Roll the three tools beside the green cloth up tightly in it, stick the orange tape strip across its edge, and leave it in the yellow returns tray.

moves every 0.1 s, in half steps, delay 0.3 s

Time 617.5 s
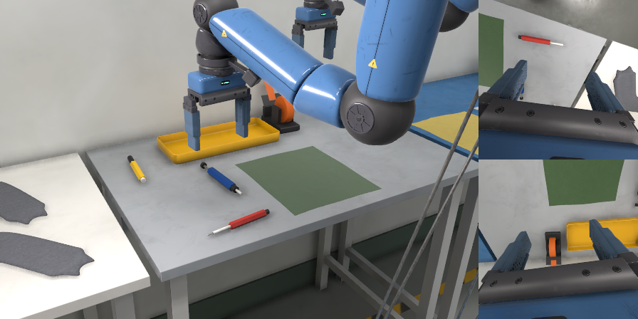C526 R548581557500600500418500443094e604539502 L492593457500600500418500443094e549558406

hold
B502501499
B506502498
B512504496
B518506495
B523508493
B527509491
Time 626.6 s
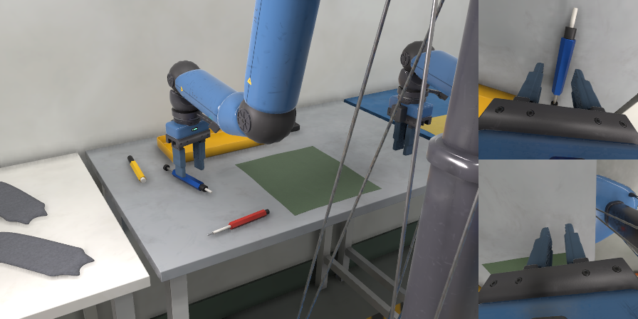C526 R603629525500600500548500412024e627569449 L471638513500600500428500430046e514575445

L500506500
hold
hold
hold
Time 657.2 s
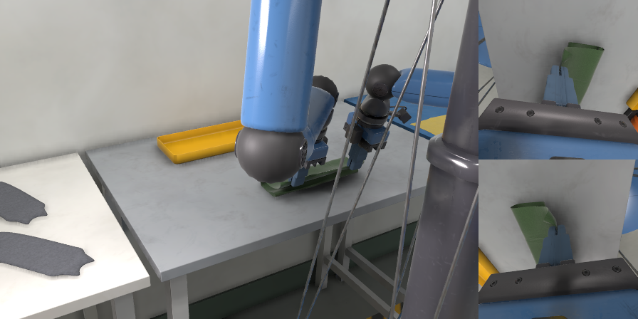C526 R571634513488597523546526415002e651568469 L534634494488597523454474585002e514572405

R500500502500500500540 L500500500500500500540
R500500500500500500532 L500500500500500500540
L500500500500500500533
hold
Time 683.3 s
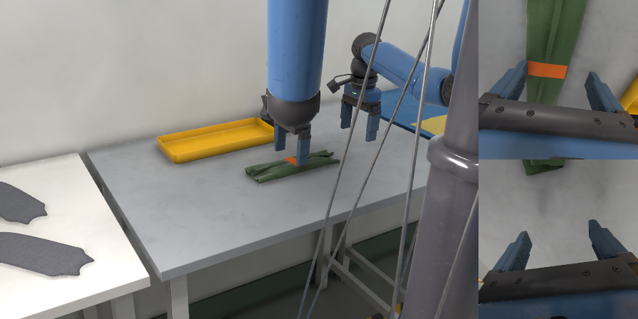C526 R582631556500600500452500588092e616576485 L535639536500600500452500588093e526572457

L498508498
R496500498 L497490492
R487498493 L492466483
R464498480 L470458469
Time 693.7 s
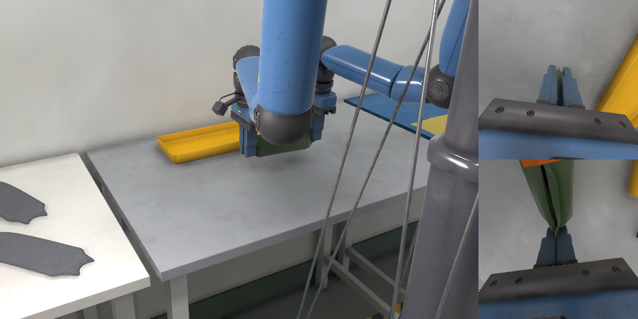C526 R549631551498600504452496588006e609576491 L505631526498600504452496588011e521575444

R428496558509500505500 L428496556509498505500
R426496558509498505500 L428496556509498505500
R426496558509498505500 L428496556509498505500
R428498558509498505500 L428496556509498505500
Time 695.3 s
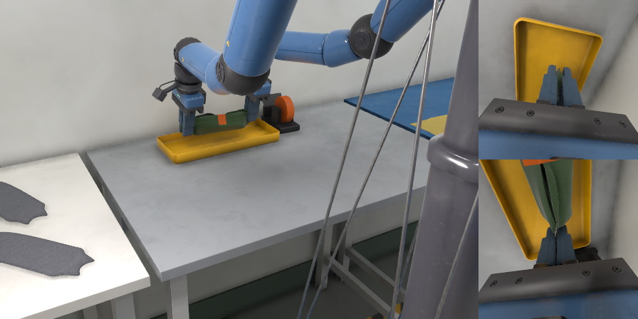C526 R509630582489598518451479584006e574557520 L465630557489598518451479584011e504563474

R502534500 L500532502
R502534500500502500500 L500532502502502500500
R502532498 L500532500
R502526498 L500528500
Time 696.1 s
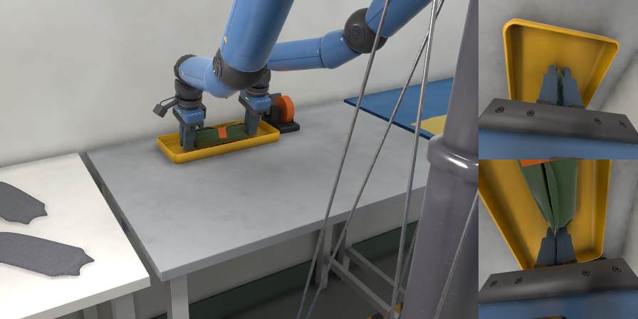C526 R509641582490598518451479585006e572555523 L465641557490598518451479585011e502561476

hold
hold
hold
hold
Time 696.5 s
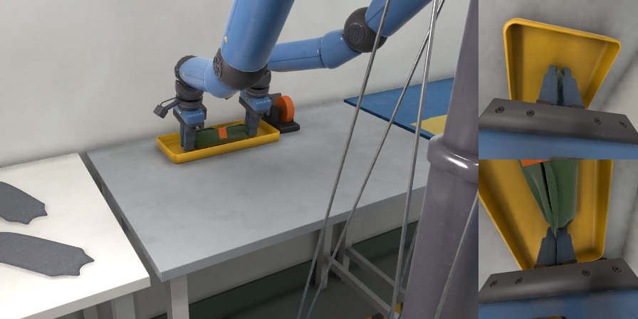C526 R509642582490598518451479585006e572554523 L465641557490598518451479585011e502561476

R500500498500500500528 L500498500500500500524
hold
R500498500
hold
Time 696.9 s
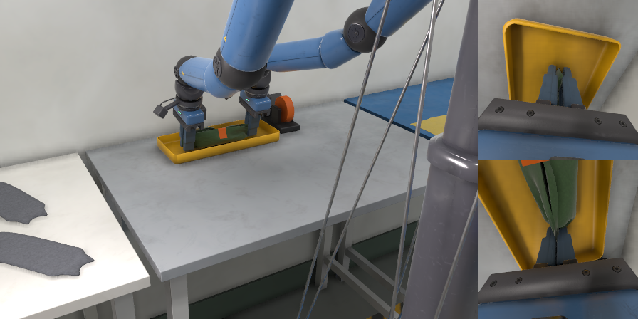C526 R509642582490598518451479585006e572554523 L465641557490598518451479585011e502561476

hold
hold
hold
hold
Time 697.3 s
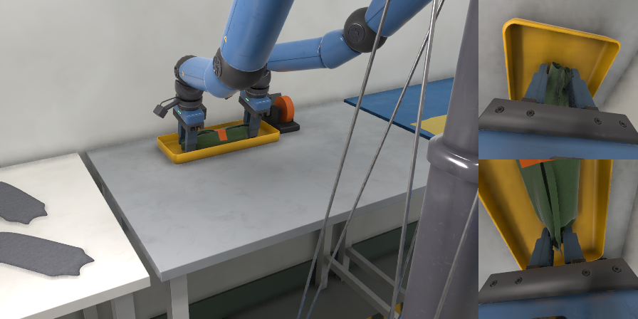C526 R509641582490598518451479585027e572554523 L465641557490598518451479585035e502561477

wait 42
R500496498 L500496498
R502474496 L503474494
R505450491 L505450489
R512434483 L508434483
R519430474 L511428473
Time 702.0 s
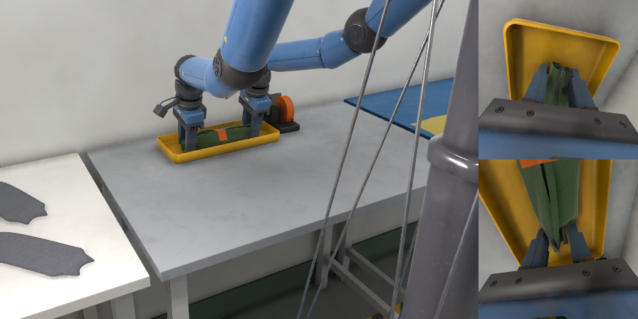C526 R509640582490598518451479585034e572555523 L465640557490598518451479585035e502561476

R538438458 L516438446
R554450442 L520452421
R565460433 L522460409
R567464430 L524464407
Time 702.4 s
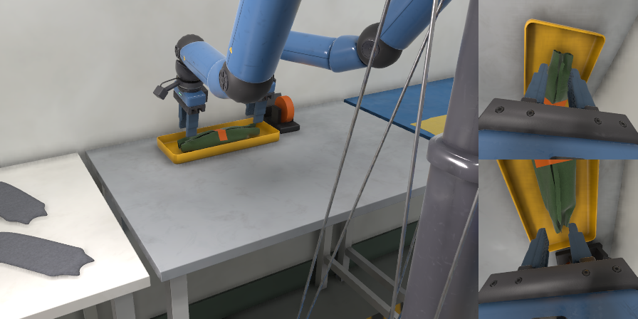C526 R513626578489598518452479585034e578561517 L467626552490598519451478585035e505566470

R558472441 L520472421
R542482459 L514482442
R522492480 L507492471
hold
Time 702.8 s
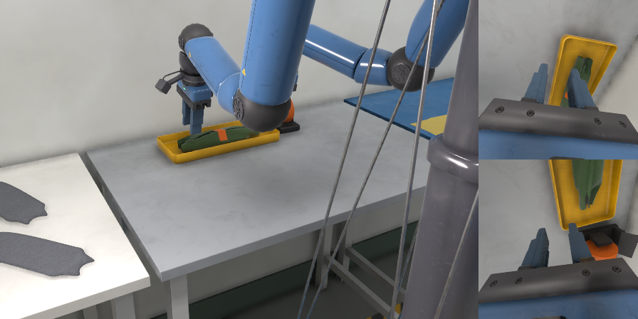C526 R527617564489598518451479585034e592571504 L472617533490598519451478585035e512573453

hold
hold
L500500498
hold
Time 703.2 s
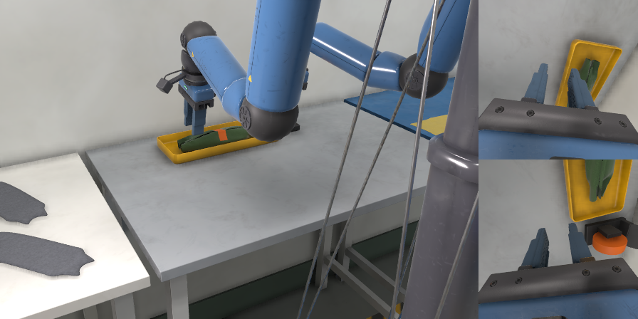C526 R531615560489598518451479585034e598573499 L474615527490598519451479585035e515575447

hold
L500500498
L500500498
hold
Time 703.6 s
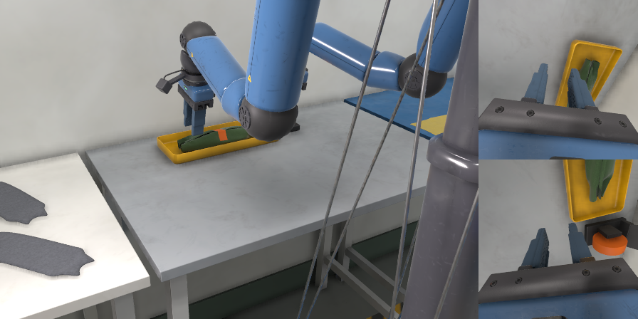C526 R531616560490598518451479585034e598573499 L473616527490598518451479585035e515575447

hold
hold
hold
hold
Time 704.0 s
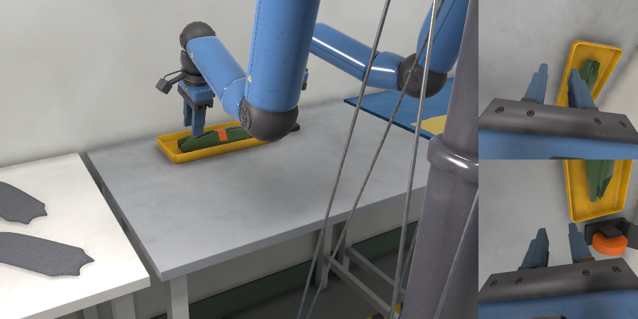C526 R531616560490598518451479585034e598573499 L473616527490598518451479585035e515575446

hold
hold
hold
hold
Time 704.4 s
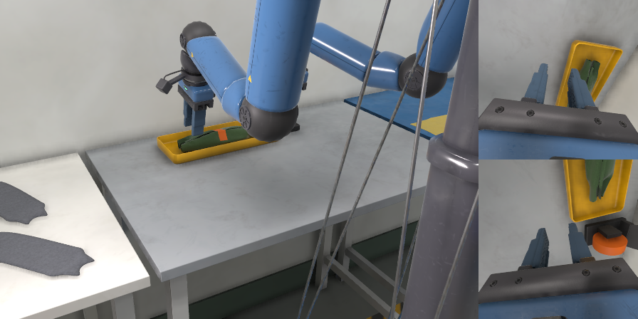C526 R531616560490598518451479585034e598573499 L473616527490598518451479585035e515575446

hold
hold
hold
hold
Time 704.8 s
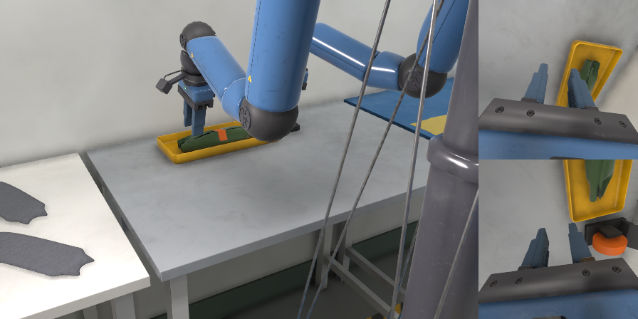C526 R531616560490598518451479585034e598573499 L473616527490598518451479585035e515575446

done
